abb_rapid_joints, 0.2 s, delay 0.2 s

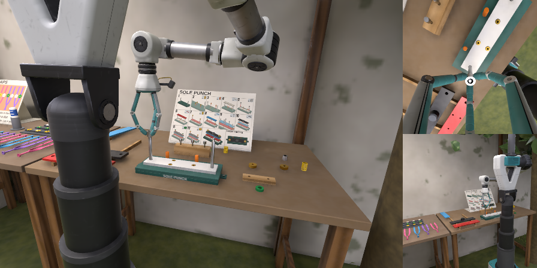R joints 65 24 -86 115 -114 94 87, 323 24 142, 0 0 -100, -100 -4 0, 15, tips 0 -13 199, 13 8 199, -13 7 199. Torso joints 488. Base. Camera -311 -327 351, 93 23 -29, 25 -97 4
MoveAbsJ [65.0,24.0,-86.2,114.9,-113.8,93.7,87.0], vmax, fine, tool0;
g_MoveTo 15.5;
Set_thumb [0.0,-12.7,198.6];
Set_index [12.5,8.0,198.7];
Set_middle [-12.9,7.3,199.3];
Set_torso [487.9];
Set_base [0.0,0.0,0.0];

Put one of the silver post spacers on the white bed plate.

MoveAbsJ [60.9,24.1,-89.5,111.0,-119.3,89.1,84.7], vmax, fine, tool0;
g_MoveTo 0.5;
Set_thumb [0.0,0.1,194.6];
Set_index [-4.0,-0.5,192.0];
Set_middle [5.1,-3.4,191.9];
